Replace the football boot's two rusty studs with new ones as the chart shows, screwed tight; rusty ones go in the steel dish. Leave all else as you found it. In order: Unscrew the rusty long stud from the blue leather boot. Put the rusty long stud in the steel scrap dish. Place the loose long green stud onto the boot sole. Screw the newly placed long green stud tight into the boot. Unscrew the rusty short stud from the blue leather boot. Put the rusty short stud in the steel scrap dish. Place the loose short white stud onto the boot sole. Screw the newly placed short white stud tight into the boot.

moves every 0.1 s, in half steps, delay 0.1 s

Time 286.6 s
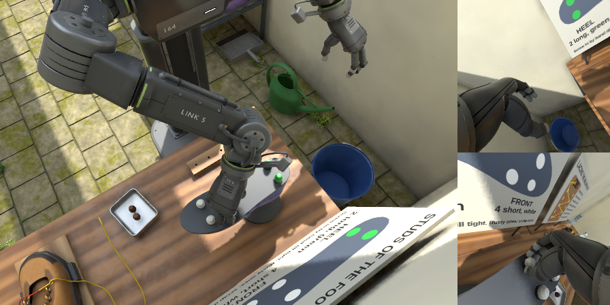C564 R495666299500600500454500411015t511525604i521553605m504552605r492534548l482534544e437588337 L556644377500600500424500565053t513493604i520428606m505428605r492466555l482467550e576584457

R496498502500360498500t500500499e353568457
R496498498498360496500t500499500r500500501l501500501
R496496498498364496500m501501500r500500503l501499502
R496496500500368496500t501499500r500500503l501498503
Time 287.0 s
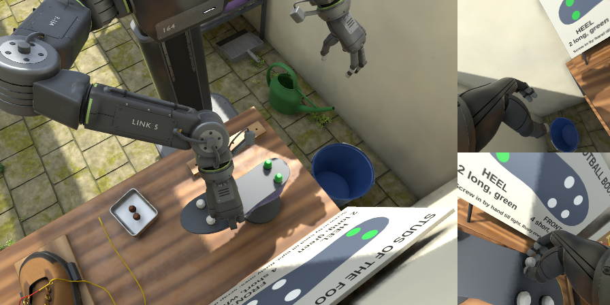C564 R495666299499600501538502408019t512524604i521556605m504554605r492534548l482534544e416595331 L555644376500600500424500565053t513493604i520428606m505428605r492466555l482467550e576584457

R498496500500372496500i499500500m501502500l500499504
R500496498500376496500r500500502e467582487
R500496496500374496500l500500502
R498498498502368496500r500500502
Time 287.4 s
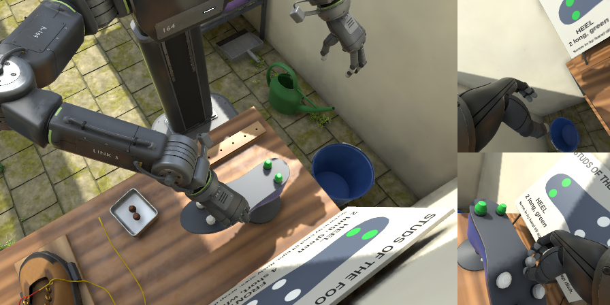C564 R494666299498600501588502452020t512523604i520556605m505556605r492534551l482533547e405604330 L555644377500600500424500565053t513493604i520428606m505428605r492466555l482467550e576584457

R498498500501362494500t500504501i500495500m500496501r500500503l500500502
R500498504503360494500
R501498506504384496500t500504500i500499499m500496500e600532497
R501498506504428496500t500503499i499497499m500499499
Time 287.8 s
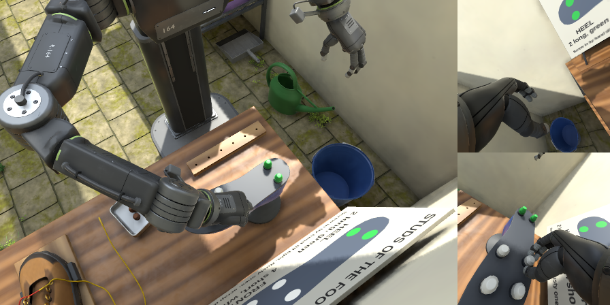C564 R494666298499600499593502537017t513525605i520556606m505554606r492534555l482533550e412617327 L555644376500600500424500565053t513493604i520428606m505428605r492466555l482467550e576584457

Rt500501500i500496500m500498500
Rt500508498i500496499m500496499
Rt502518494i499492498m500491497r500500498l501500498
Rt503527488i498488495m499487493
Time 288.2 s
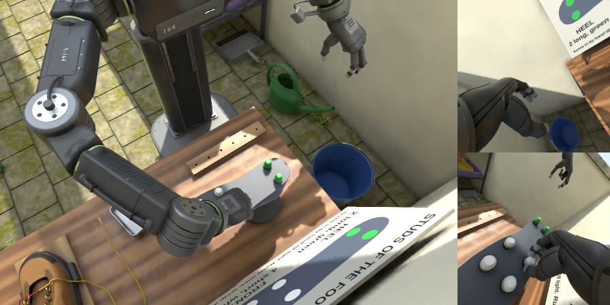C564 R495666298501600501577499564014t513526605i520553606m505553606r492534555l482533550e420619327 L556644376500600500424500565053t513493604i520428606m505428605r492466555l482467550e576585457

R500498502500504502500t502520492i498491497m499490495r500500497
R498498504500522500500t501517494i499492497m500492496l501500498
R500498502498548500500t501511496i499495498m501495498r500500498
R498498502498584500500r500500498l500500498e424480503
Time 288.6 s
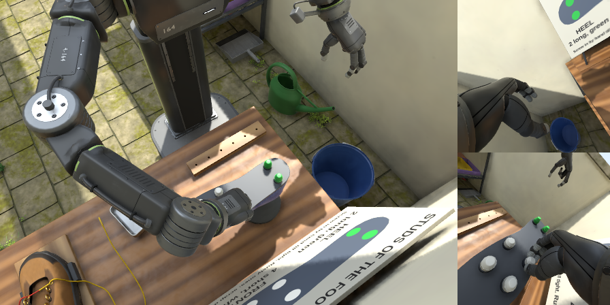C564 R495666298500600501578499563011t513528604i520552605m504551605r492534553l482533548e420619327 L555644376500600500424500565053t513493604i520428606m505428605r492466555l482467550e576585457

R498498502498612500500t501510497i499496499m500495498r500500498l500500498
R498498502500628500500t501512496i499495499m499494498r500500498e427442513
R498498502500630498500t502518493i498492497m499491496r500500498l500500498
R498498502500626496500t502521492i498490497m499490496r500500498
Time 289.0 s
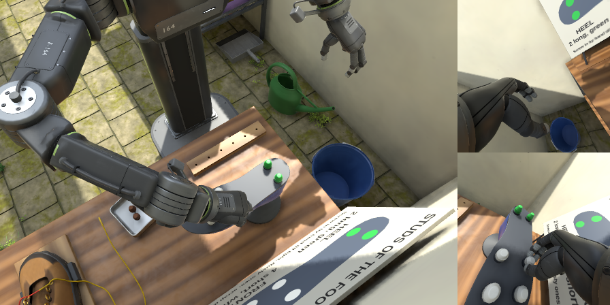C564 R495666298498600500600502507012t513528604i520553605m505552605r492534550l482533546e407613328 L555644377500600500424500565053t513493604i520428606m505428605r492466555l482467550e576584457

R500498502500622496500r500501498l500501498e499446510
R500498502500626496500t501521492i498489497m500490496
R500498500498632496500
R500498500498638498500t502518493i498490497m500491496r500501499l500501499
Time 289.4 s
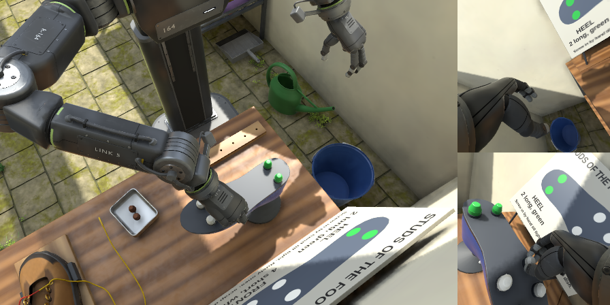C564 R494666299498600501584502446011t513529604i520552605m505551605r492534548l482533544e405603330 L556644377500600500424500565053t513493604i520428606m505428605r492466555l482467550e576584457

R500498498496642498500t501516494i499492497m500493497e603472503
R500498500498642500500t501513496i499494498m500494498e630452516
R498498500498642502500t501512496i499495498m500495498r499501499l500501500e650434537
R498498500498630502500t501506498i499498499m500498499e647442547
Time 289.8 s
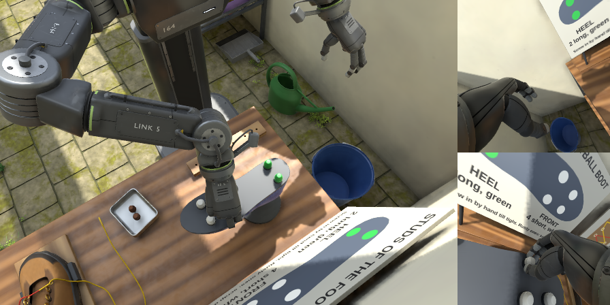C564 R495666299501600501509501400011t512528604i520551605m505551605r492535547l482535543e420598330 L556644377500600500424500565053t513493604i520428606m505428605r492466555l482467550e576584456

R498496500496608502500t501501500i500501500m499500500r500499500l500499500e620466543
R498496500498550502500t501500500m500501500r501499501l500499500e567476530
R496498500498472502500t501500500i500502501m500502500
R496498500500408502500t501499500i500503501m500502500
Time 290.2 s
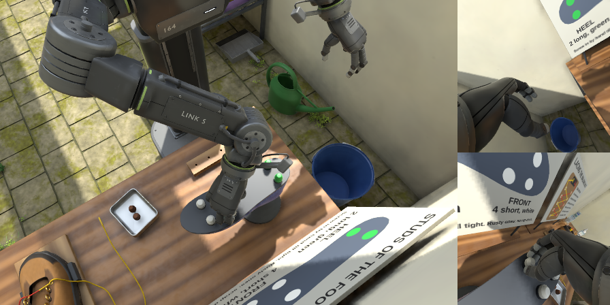C564 R495666299501600500449500414015t512525605i520552605m505552605r492535547l481534543e440590337 L556644377500600500424500565053t513493604i520428606m505428605r492466555l482467550e576584457

R496500502502374500500t501499499i500504500m500503500e382518467
R496500504502362500500i500502500e355560455
R496498502500360498500
R494498499498362498500t500499500r500500502l501499502
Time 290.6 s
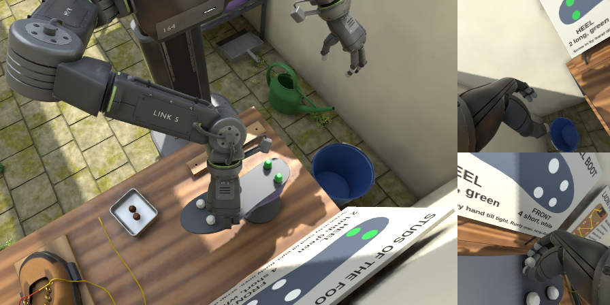C564 R495666299500600501498501400019t513524604i520555605m505555605r492535548l481534543e424591333 L556644377500600499424500565053t513493604i520428606m505428605r492466555l482467550e576584457

R496498500500366498500r499499503l501499503
R498498502500370498500l501499505
R500496500500374496500r499499505e455572488
R500494496500376496500r500500504l500500503e474598484
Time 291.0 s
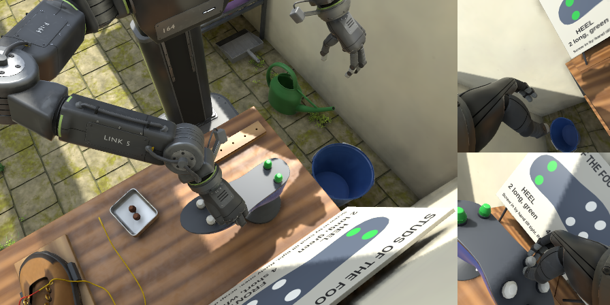C564 R494666299498600501571502429020t513523604i520556606m505555605r492534550l482533545e407599331 L555644376500600500424500565053t513493604i520428606m505428605r492466555l482467550e576584457

R498496496502370496500l500500502
R496498498502364496500t500502500i500496500m500497500r500500502l500500502
R500498502503360494500t500504500i500495500m500495500
R500498504503370494500i500499499e604538493
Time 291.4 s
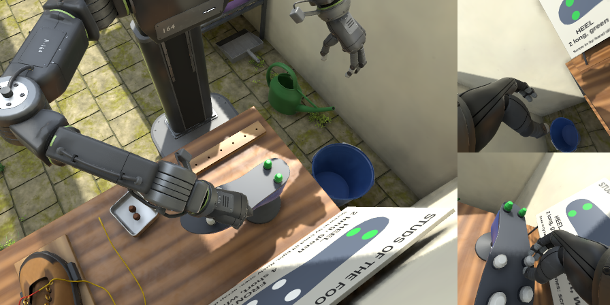C564 R494666298497600499600503496020t513523604i520556606m505556605r492534554l482533549e407614328 L555644376500600500424500565053t513493604i520428606m505428605r492466555l482467550e576584457

R501498506504428496500t500501500i500496499m500499500
R499496506502498498500t501509497i499492497m500497498r500500499l500500499
R496496504500566500500t502519492i498487496m500492495r500500498l500500498
R494498503500608500500i498490497l501500498e422466507
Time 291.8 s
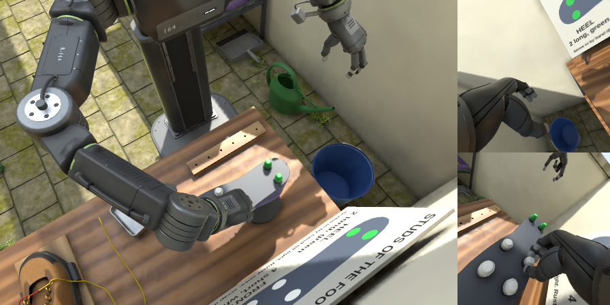C564 R495666298500600500585500553014t513526604i520553605m505552605r492534555l482533550e417618327 L556644376500600500424500565053t513493604i520428606m505428605r492466555l482467550e576584457

R496496502500628498500t503519493i498489497m500491496r500500498l501500498
R498496504500630496500t504522491i498486495m499489495r500500498l501501498
R500496504500628496500t504523490i498485494r500500498
R500498504500624496500r500500498l500500498
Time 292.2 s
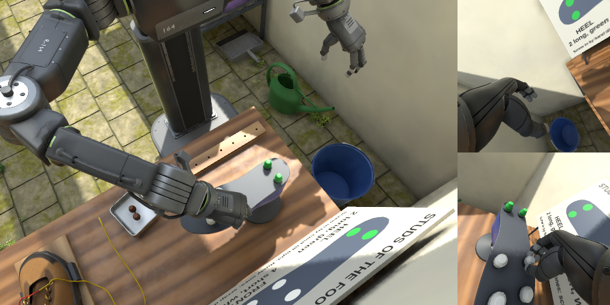C564 R494666298498600500599502488010t513529603i520553605m505551604r492534552l483533547e405610329 L555644377500600500424500565053t513493604i520428606m505428605r492466555l482467550e576584457

R500496504498626496500t504522490m500491496r500500498l500500498
R502496502498632496500
R502496502496638498500t504520491i496487495m501493497r500500498l500500498e580470501
R502496500496640498500
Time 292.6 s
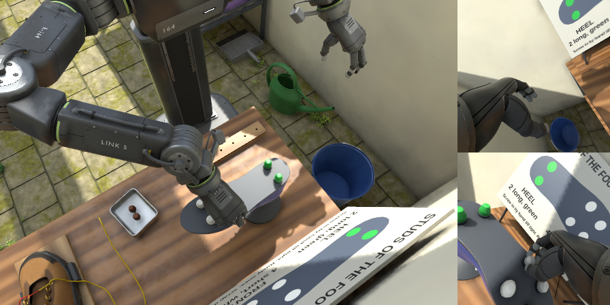C564 R494666299499600502565502424009t512529603i521552605m504549603r492534550l482534545e408601330 L555644376500600500424500565053t513493604i520428606m505428605r492466555l482467550e576584457

R502496500496640500500t503519492i497488496m501495497r500501498l500501499e624460515
R500498500496640500500t503518493i498489496m500496498l500501499e648442535
R500496500496630502500t502510497i499494498m500498499e647440547
R500496500496608502500t501500500i500501500m500499500r500499501l500499500e622464543
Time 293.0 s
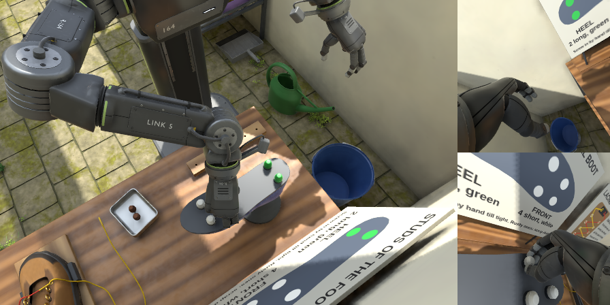C564 R494666299501600502488502401010t511528603i520552605m505549603r492534548l482534544e426595332 L555644377500600500424500565053t513493604i520428606m505428605r492466555l482467550e576584456

R500496500496550500500t501500500i500502500m500501500r500499501e567476530
R500496498498472500500t502499500i500502500m500501500
R498496498500408500500t502499500i500503500m500502500
R498498502500374500500i500502500e383514469
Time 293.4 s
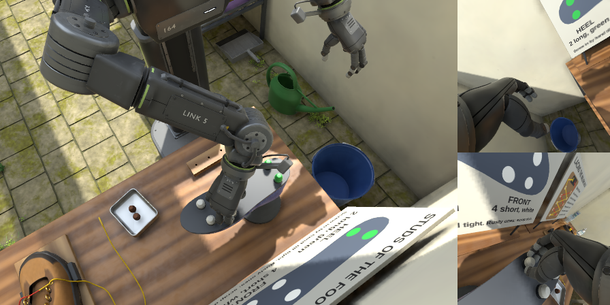C564 R495666299500600500454500411015t510525604i520553605m505551604r492533549l482533544e439589337 L556644377500600500424500565053t513493604i520428606m505428605r492466555l482467550e576584457

R498498504500362500500t502500499i500501500e357556457
R496498502500360498500t501501499
R496498500500362496500
R496498500500366496500
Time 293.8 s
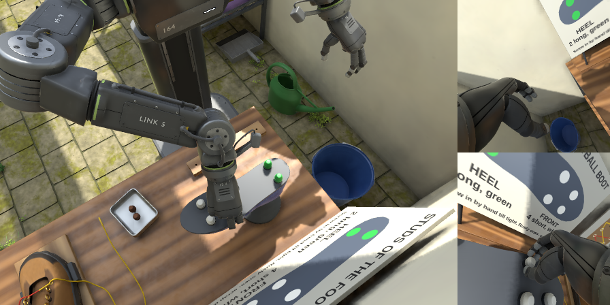C564 R495666299499600501528501404017t513524603i520555605m505553604r492533549l482533544e418594332 L556644376500600500424500565053t513493604i520428606m505428605r492466555l482467550e576584457

R498496502500370496500
R500496500500374496500e457570488
R502496498500376496500m500499499e476598484
R500496498500370496500
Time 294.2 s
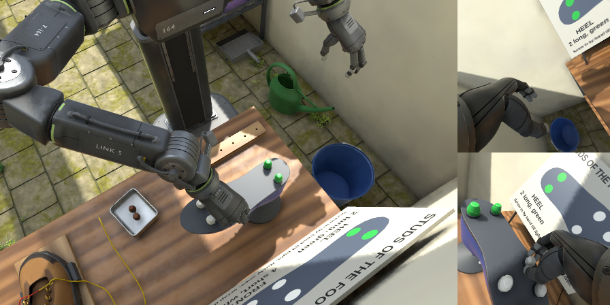C564 R494666299498600501583502444017t513525603i520555605m505553604r492533549l482533544e405602330 L555644376500600500424500565053t513493604i520428606m505428605r492466555l482467550e576584457

R498498500502364496500t500499502i500499501m501502501r500500507l501500506
R498498502503360494500t500501501i500496500
R500498504503368494500t500502501i500501500e604540495
R501498506504406496500t500504499i499496499m500499500l500500502
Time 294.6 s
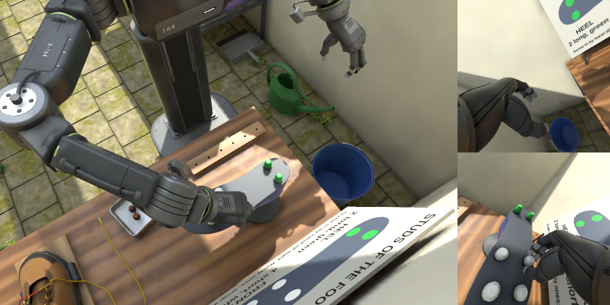C564 R494666298497600499598503517018t513524604i520556606m505554604r492533552l482533546e410617328 L555644376500600500424500565053t513493604i520428606m505428605r492466555l482467550e576584457

R501498506502450498500t501514495i498492497m499493497r500501498l500500499
Rt502524490i498486496m499487495r500500497l500500498
Rt503527488i498486495m499487494
Rm500489495r500500498l501500498
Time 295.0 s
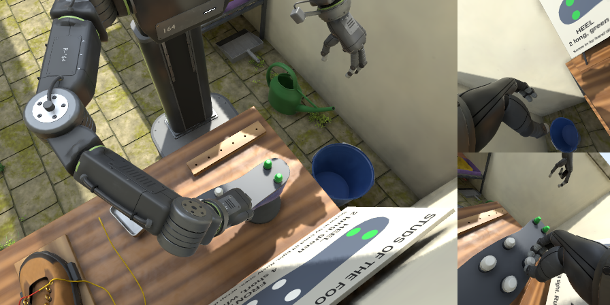C564 R495666298500600501577499564012t513528603i519553605m505552604r492534554l482533549e421619327 L556644376500600500424500565053t513493604i520428606m505428605r492466555l482467550e576584457

Ri498486495m500489495r500500498l501500498
R498496504500512500500t503517493i499490497m500493497r500500498
R498496502500534500500t503520492i499489497m500492497r500500498l500500498
R498498502498566500500t503523490i498488496m500491496r500500498l500500498e438484502
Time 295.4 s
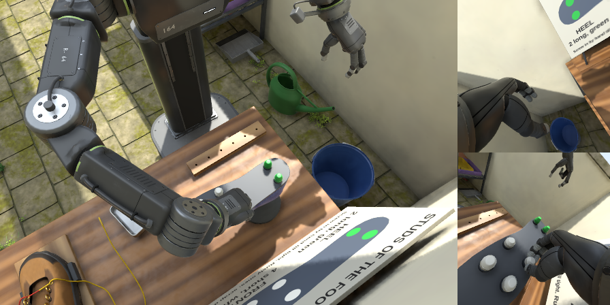C564 R495666298500600501578500563011t512528604i520552605m505551604r492533551l483533546e420619327 L556644376500600500424500565053t513493604i520428606m505428605r492466555l482467550e576584457

R498498502498600500500t503521491i498489496m500492496r500500498
R498498502498622500500t503519492i498490496m500492497r500501498l500501498e421454509
R498498502500630498500t503520492i498489496
R498498502500628496500i497489496e467422515
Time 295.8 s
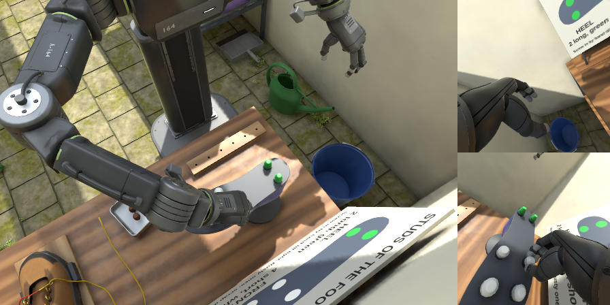C564 R495666298498600500599502517011t512528603i521552605m505551604r492533549l482533544e408615328 L555644377500600500424500565053t513493604i520428606m505428605r492466555l482467550e576584457

R498498504500624496500r499501499l500501499e491432513
R500498504500622496500t503519493
R500498502500628496500
R500498500498634496500
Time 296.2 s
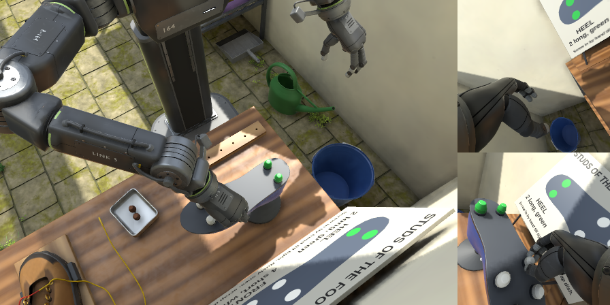C564 R494666299498600501584502445011t512528604i520552605m506551605r492535548l482535543e405603330 L556644377500600500424500565053t513493604i520428606m505428605r492466555l482467550e576584457

R500498500496640498500t503518493i498489496m499493497r500501499e590478500
R500498502496642500500e615468508
R500498502498642502500e641446525
R500498500498638502500t502514495i499493497m500496498e652440542
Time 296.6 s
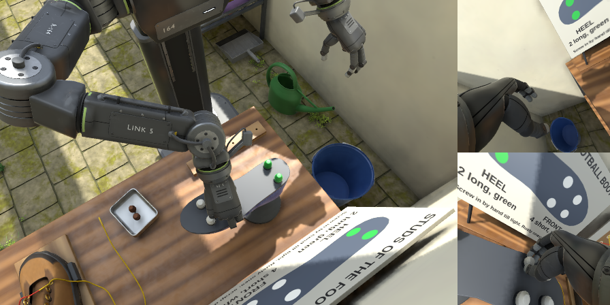C564 R495666299501600501529501404011t513528604i520552605m505550604r491535547l482535543e417598330 L555644377500600500424500565053t513493604i520428606m505428605r492466555l482467550e576584457

R498498500498620502500t501505499i500498500m500499500e635456544
R498496500498586502500t500499500i500501500m500501500e600474537
R498496498498512502500i500502500m500502500
R498498498500438502500t501499500i500503500m500502500e464476501
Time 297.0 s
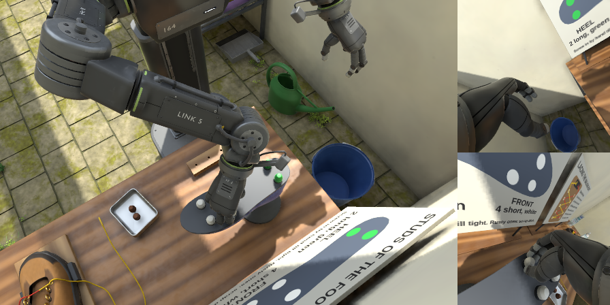C564 R495666299501600500455500411013t512526604i520552605m505551604r491536547l482535542e439590336 L556644377500600500424500565053t513493604i520428606m505428605r492466555l482467550e576584456

R496500502500386500500t501499500i500503500m500502500e406496478
R497500506502366500500e368536462
R496498504500360500500t501501499e354566459
R496498500500360498500t500500499m500501500r500500501l500500501
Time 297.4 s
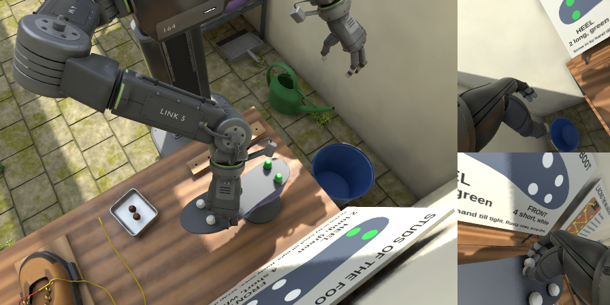C564 R495666298500600500487500401018t513523605i520555605m505553604r491536547l482535542e427589334 L556644377500600500424500565053t513493604i520428606m505428605r492466555l482467550e576584457

R496498498500364498500
R496498500500368498500t500499500m501502500r500497503l500499503
R498496500500372496500t500499501r500499505l500498505
R500494498500376496500m500501501r500499503l500499503e465580487
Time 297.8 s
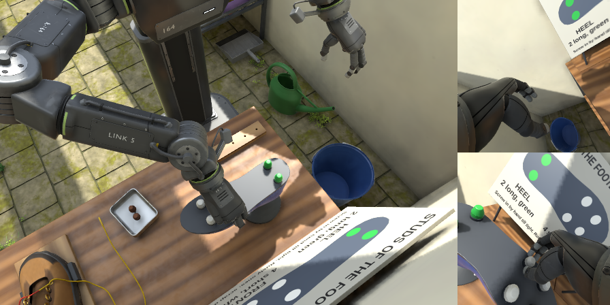C564 R495666299498600501571502430019t513523604i520556605m505554604r492535548l482535544e408598331 L555644376500600500424500565053t513493604i520428606m505428605r492466555l482467550e576584457

R500496496500374496500r500500502l500500503e492600483
R498498498502368496500r500500502
R498498500504362496500t500505500i500496500m500495500r500500504l501499503
R500498504506360495500
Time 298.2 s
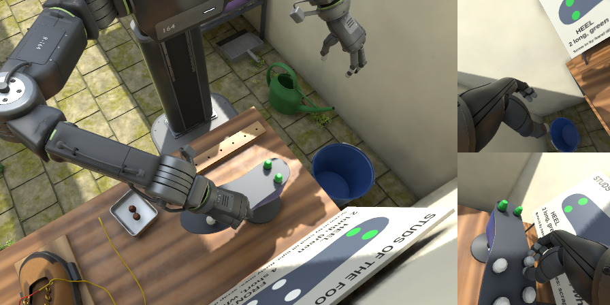C564 R494666298497600499600503496021t513523605i520556605m505556605r492534552l482534548e406612328 L555644376500600500424500565053t513493604i520428606m505428605r492466555l482467550e576584457

R501498506503396494500t500507498i500498499m500497498r500500502e588528496
R501498508504462496500t501514495i499493498m500494497r500500498l500500498
R498498504500534498500t503523490i498489496m500491495
R496496504500590500500t503525488i498489496m500490495l501500498e432470504
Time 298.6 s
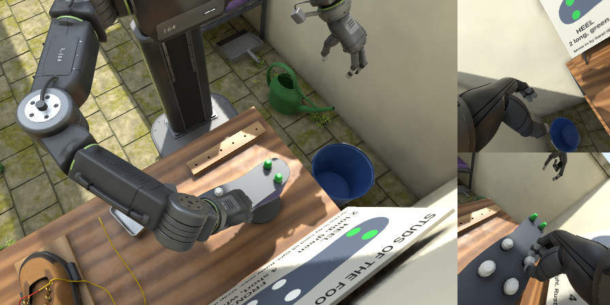C564 R495666298500600500584500555013t513527604i520554605m505551604r492534555l482533550e417619327 L556644376500600500424500565053t513493604i520428606m505428605r492466555l482467550e576584457

R496496504498620500500t504526488i498487495m499489495r500500498l501501498
R498496504500630498500t504524489m499489495r500500498
R501496506500630496500r500500498l500500498
R501496506500626496500r500500498l500500498e493440511
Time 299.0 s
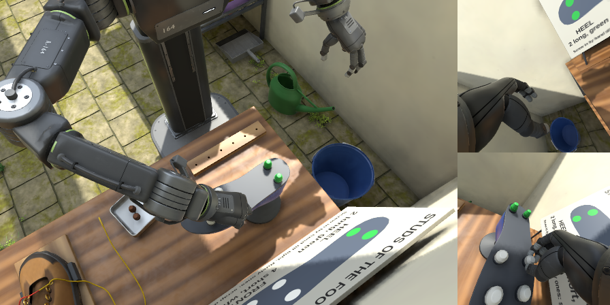C564 R494666298498600500600502508010t512530603i520554605m505550604r492534552l483533547e406612328 L555643377500600500424500565053t513493604i520428606m505428605r492466555l482467550e576584457

R503496506500624496500e511462505
R502496504498628496500i497486495m500492496r500500498l500500498
R504496504496636496500
R504496502496640496500e590472500
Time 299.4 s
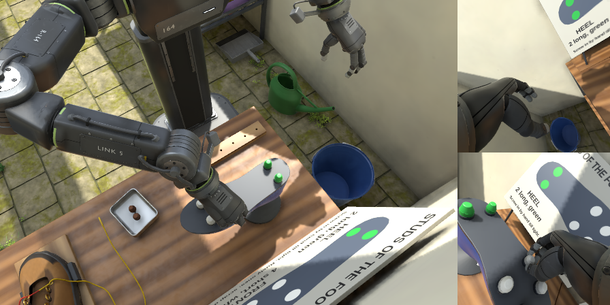C564 R494666299498600502572503431009t512530603i520554605m504549603r492534550l482533545e406604330 L555644376500600500424500565053t513493604i520428606m505428605r492466555l482467550e576584457

R504496502496642498500m501493497r500501499l500501499e620452511
R504496500496642500500e643432529
R502496498496638502500t504519492i499490497m500495498e655432544
R502494498494618503500t501507498i500497499m500498499r500499500l500499500e635450546
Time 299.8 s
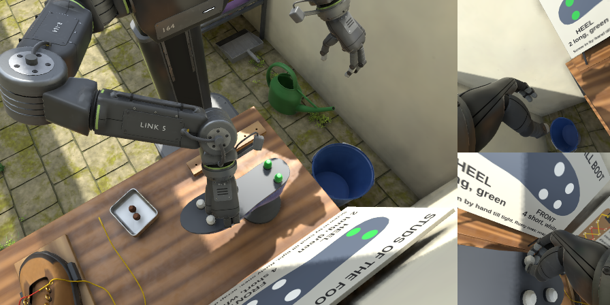C564 R494667299500600502498502400009t511529603i520553604m505548603r492534548l482534544e423597331 L555644377500600500424500565053t513493604i520428606m505428605r492466555l482467550e576584456

R502494498494584501500t501500500i500501500m499500500e598468539
R500496496496510498500t501499500i499502500m500501500
R498496496498438498500t502499499i499503500m500501499e464472503
R496498498500388500500t502500499m500501499e406494480
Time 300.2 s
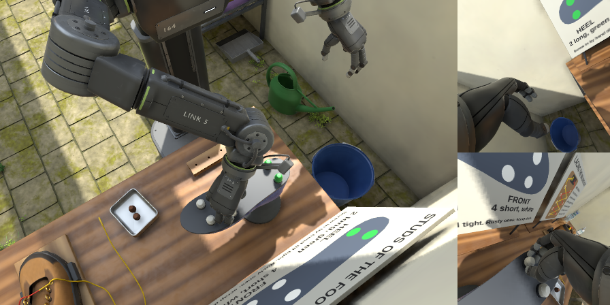C564 R495666299500600500450500413013t510526604i520554604m504550604r492533548l482533544e440589337 L556644377500600500424500565053t513493604i520428606m505428605r492466555l482467550e576584456

R498498504500366500500i500501500e368536462
R498498502500360498500i500498500e354564459
R496496500500360496500t501502500
R496496500500364496500t500502500
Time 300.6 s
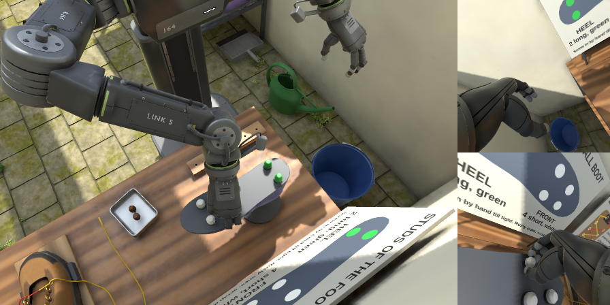C564 R495666299499600501518501402016t512525603i519555604m504552603r492533548l482533544e421592332 L556644377500600499424500565053t513493604i520428606m505428605r492466555l482467550e576584457

R498496502500366496500
R500496502500372496500t500502500
R502496500499374494500t500501500e463582487
R500496498499374494500i500498500e488602483
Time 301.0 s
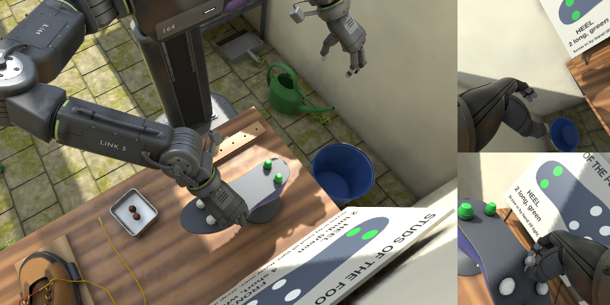C564 R494666299497600501583503444014t512526603i519555605m504552603r492533548l482533544e407600331 L555644376500600500424500565053t513493604i520428606m505428605r492466555l482467550e576584457

R498496498501368494500t499500500
R498496500501362494500t500497501i501497501m502504502r500500507l501500507
R500498504504360496500t501507498i500496499m501499500r500501506l501500506
R501498506501384494500t503518494i499491497m501494498r500501503l500500503e600528495 Le500500496
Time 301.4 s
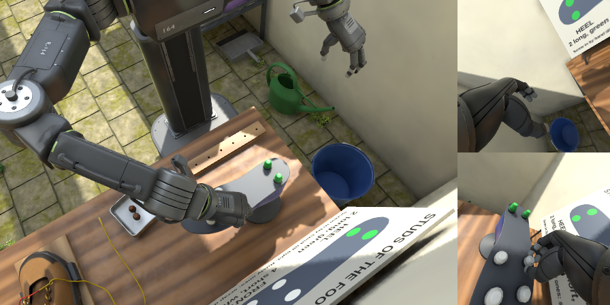C564 R494666298498600500599502517015t512526604i520555605m504552604r492533550l482533545e408615328 L555644376500600500424500565053t513493604i520428606m505428605r492466555l482467550e576584457

R501498506502428496500t504527489i498487495m500488495r500501498l500500498
hold
Rt503525489i498487496m500489496r500500498l501501498
Rr500500498l501501498
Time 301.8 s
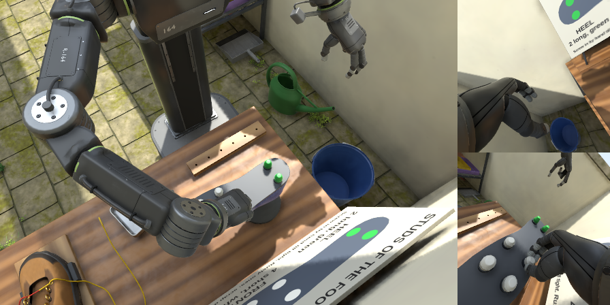C564 R495666298501600501577499563011t513529603i520552605m505552604r492534552l482533547e420619327 L556644376500600500424500565053t513493604i520428606m505428605r492466555l482467550e576584457

Rm499488495r500500498
R498498504498504500500i497489496m499489495r500500498l500500498
R498498504498524500500t504523490i497490496m500490495r499500498
R498498504498548502500t504520492i498491497m500492496l500500498
